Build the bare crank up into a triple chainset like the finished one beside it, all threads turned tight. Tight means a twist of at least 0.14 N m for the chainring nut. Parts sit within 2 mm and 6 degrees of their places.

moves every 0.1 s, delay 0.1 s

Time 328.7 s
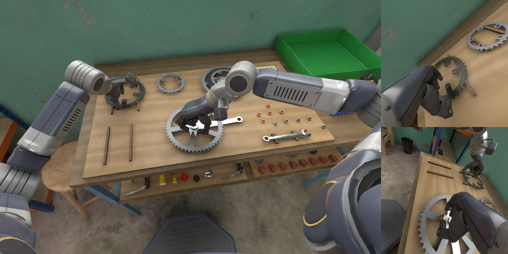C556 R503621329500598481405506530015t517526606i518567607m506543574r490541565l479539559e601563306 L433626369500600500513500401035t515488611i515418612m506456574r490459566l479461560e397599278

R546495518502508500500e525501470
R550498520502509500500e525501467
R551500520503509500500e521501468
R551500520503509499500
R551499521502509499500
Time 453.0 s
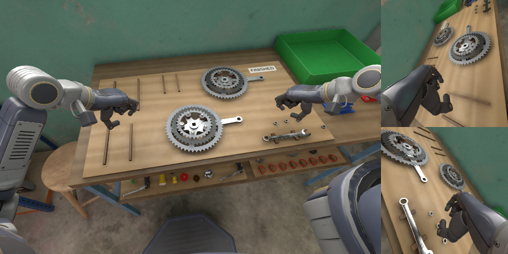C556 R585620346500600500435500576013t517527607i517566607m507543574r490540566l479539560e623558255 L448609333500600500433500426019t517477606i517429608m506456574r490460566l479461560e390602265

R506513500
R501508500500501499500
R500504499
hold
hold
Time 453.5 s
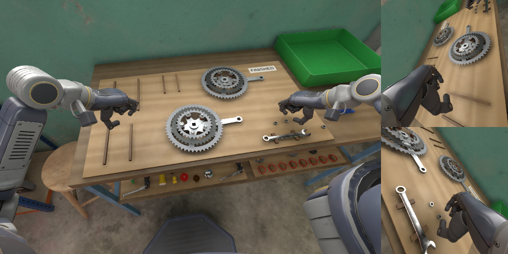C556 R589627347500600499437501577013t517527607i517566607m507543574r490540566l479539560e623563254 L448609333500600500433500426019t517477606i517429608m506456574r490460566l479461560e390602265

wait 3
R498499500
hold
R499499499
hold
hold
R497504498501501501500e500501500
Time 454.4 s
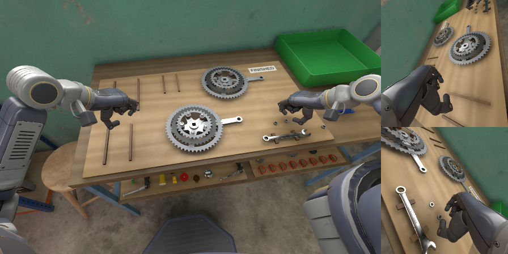C556 R589627347500600499437501577013t517527607i517566607m507543574r490540566l479539560e623563254 L448609333500600500433500426019t517477606i517429608m506456574r490460566l479461560e390602265

R496508497e500502499
R497509497
R498509498
R499507499500501500500
R500504499
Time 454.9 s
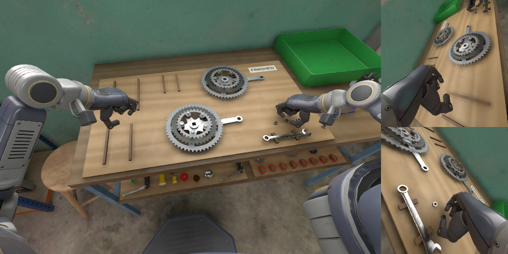C556 R588630346499600500437499578013t517527607i517566607m507543574r490540566l479539560e623564253 L448609333500600500433500426019t517477606i517429608m506456574r490460566l479461560e390601265

hold
hold
hold
Rt500505499i500495500
hold
hold
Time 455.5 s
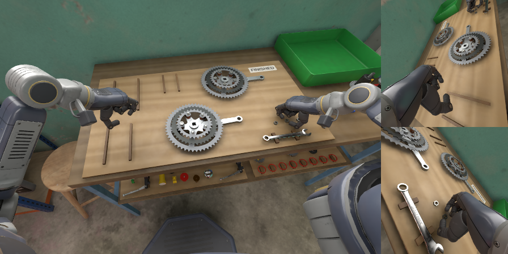C556 R588632346499600500438500578010t517529606i518564608m507543574r490540566l479539560e623564253 L448609333500600500433500426019t517477606i517429608m506456574r490460566l479461560e390601265

Rt500502500i500495500
Ri500495500
Rt500502500
Rt500503500i500495500
Rt500504500i500495500
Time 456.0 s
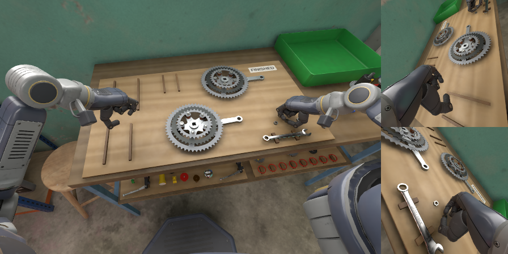C556 R588632346499600500438500578002t517533606i518558608m507543574r490540566l479539560e623564253 L448609333500600500433500426019t517477606i517429608m506456574r490460566l479461560e390601265

Rt500500499i500499499
Rt501502498i501497497m500500498r500500499l500500499
Rt501505497i501495496m500500497r500500497l500500497
Rt501506497
Rt500506497i501493497m500500497r500500497
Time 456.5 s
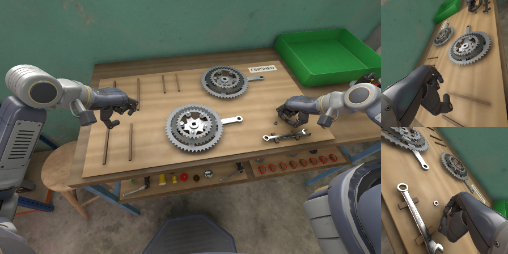C556 R588632346499600500438500578002t518533606i518557608m507543572r490540564l479540558e623564253 L448609333500600500433500426019t517477606i517429608m506456574r490460566l479461560e390601265

R499497499m500500497r500500497l501500498
R499495499m500500497l501501498
R500492499t501506497m500500497r500500497l501501498
R500489499m500500497r500500497l500500498
R499485499500499500500
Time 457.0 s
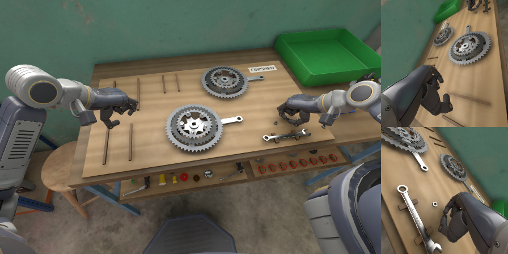C556 R588629346499600500438500578002t517533607i518557608m507543568r491540560l479540555e623564253 L448609333500600500433500426019t517477606i517429608m506456574r490460566l479461560e390601265

R494481499500498500500m500500497r500501497l500500498
R488476500500497500500e501485504
R477476500500496500500e501482510
R462481500500495500500m500501498r499501499l500501499e499483517
R453488501500495500500e498486523
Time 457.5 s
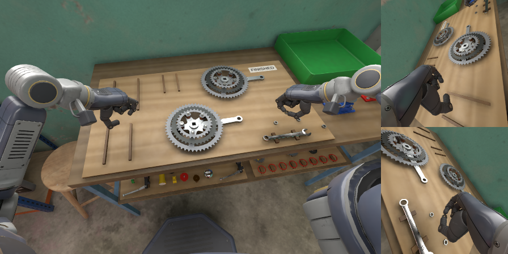C556 R580618346499600500434500575002t518533607i518557608m507543565r491541557l479540552e623557255 L448608333500600500433500426019t517477606i517429608m506456574r490460566l479461560e390601265

R450495501500495500500e497488526
R449499501500495500500m500501499r500502499l500501499
R449499500500495500500
R449499500500495500500e491490535
R449500500501495500500e487488538
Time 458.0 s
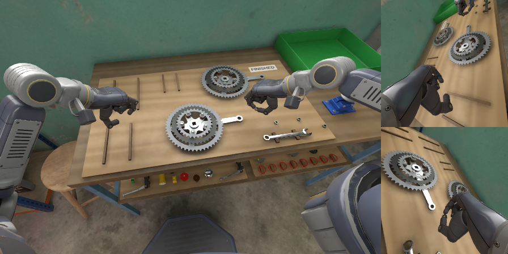C556 R553616347500600500427500568003t518533607i518557608m507545563r490543556l478542551e621550270 L448608333500600500433500426019t517477606i517429608m506456574r490460566l479461560e390601265

R449499501501495500500e484492540
R449499501500495500500e479493542
R450499501500495500500e475493542
R450499501500495501500e474496539
R450499500500495501500e471498538
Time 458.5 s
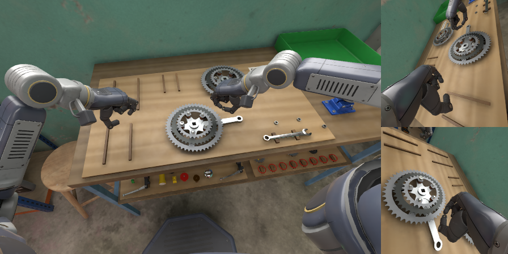C556 R525616349500600500420501561003t518533607i518557608m507545563r490543556l478542551e611545292 L448608333500600500433500426019t517477606i517429608m506456574r490460566l479461560e390601265

R450500500501495500500e467499537
R455500501501496500500e468501532
R463501500500497500500e473504525
R475502499500498501500e481503516
R487503499501498501500
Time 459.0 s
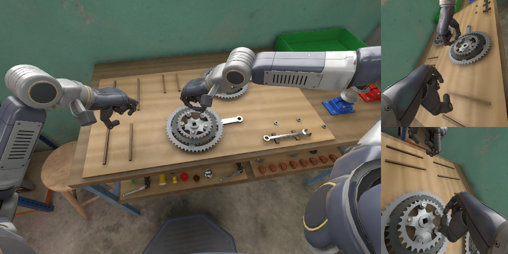C556 R501617349500600499416501554003t518533607i518557608m507545563r490543556l478542551e596545310 L448609332500600500433500426019t517477606i517429608m506456574r490460566l479461560e390601265

R495502500501499500500
R498501499
R500500499
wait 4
R501499499
Rt499506496
hold
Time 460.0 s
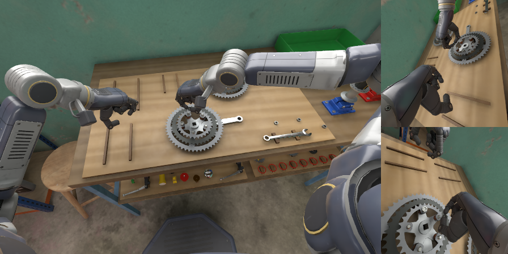C556 R498618350500600500415500553003t518533607i518557608m507545563r490543556l478542551e592545313 L448608332500600500433500426019t517477606i517429608m506456574r490460566l479461560e390601265

hold
hold
hold
hold
hold
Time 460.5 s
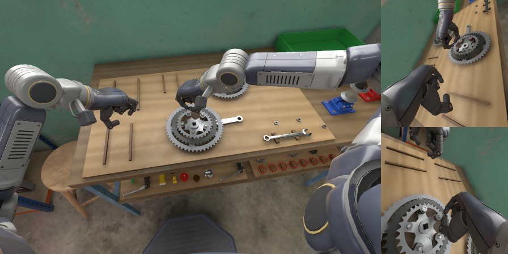C556 R498618350500600500415500553003t517534606i518557609m507545563r490543556l478542551e593545313 L448608332500600500433500426019t517477606i517429608m506456574r490460566l479461560e390601265

hold
R498504497500500501500
R496507496499500503500
R497506497
R499504499500500501500
R499503499
